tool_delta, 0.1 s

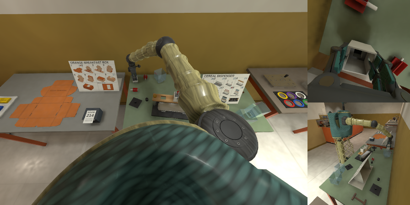R -215 821 867, 1 100 0, 19 0 -98, 57. Base. Head -34 57. Camera 1635, 0 84 54, 100 0 0

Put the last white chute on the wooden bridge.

R500500494500500500494 B500500500 E501500
